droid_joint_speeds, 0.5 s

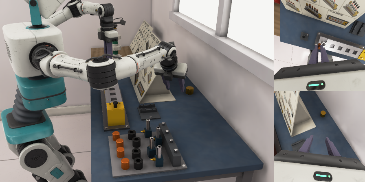R joints 114 75 -112 95 107 -57 -19, 556 -370 125, 47 33 -82, 58 -82 1, 56. L joints 111 10 -90 93 -69 93 -93, 391 -17 174, 0 1 -100, 8 -100 -1, 11. Torso joints 332. Base. Camera -139 -1243 627, 45 79 -43, 87 -50 -1

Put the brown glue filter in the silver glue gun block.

[0.00, 0.00, 0.00, 0.00, 0.00, 0.00, 0.00, 0.56, -0.03, -0.13, -0.01, -0.05, -0.02, -0.04, 0.07, 1.00, 0.000, 0.000, 0.000, 0.000]
